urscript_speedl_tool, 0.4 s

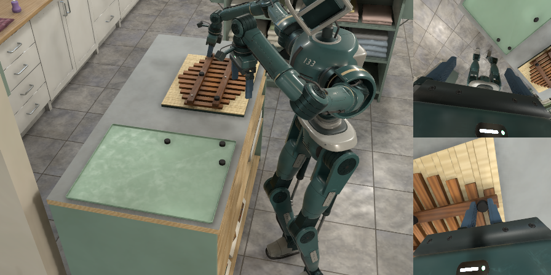R 0 1233 2214, -19 98 4, 24 0 97, 25. L 102 850 1316, 0 100 0, -31 0 95, 110. Base. Camera 1297, -1 63 78, 100 1 0

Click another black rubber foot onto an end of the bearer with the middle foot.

speedl(in_tool([0.004, -0.002, -0.004, 0.00, 0.00, 0.00]), a=5) # right
rq_move(255) # right
speedl(in_tool([0.000, 0.000, 0.000, 0.00, 0.00, 0.00]), a=5) # left
rq_move(0) # left
set_base([0.000, 0.000, 0.000])
